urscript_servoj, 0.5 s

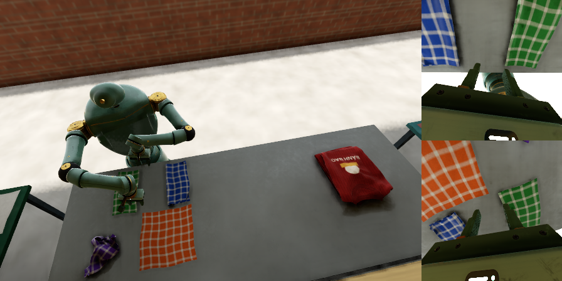R joints 113 17 -97 70 -121 116 43, 601 -111 927, -4 -9 -100, -47 -87 10, 50. L joints 96 14 -73 116 136 -128 117, 387 0 930, -4 -7 -100, -48 -87 8, 50. Torso joints 214. Base. Camera 1171 66 1955, -56 28 -78, 49 87 -4
servoj([1.9685, 0.2919, -1.6853, 1.2227, -2.1083, 2.0249, 0.7422]) # right
rq_move(138) # right
servoj([1.6760, 0.2516, -1.2789, 2.0209, 2.3790, -2.2290, 2.0445]) # left
rq_move(139) # left
set_torso([0.214])
set_base([0.000, 0.000, 0.0000])

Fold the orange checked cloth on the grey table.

servoj([1.9683, 0.2910, -1.6858, 1.2204, -2.1081, 2.0250, 0.7408]) # right
servoj([1.6753, 0.2516, -1.2786, 2.0200, 2.3787, -2.2291, 2.0435]) # left
set_base([0.050, 0.084, -0.1267])
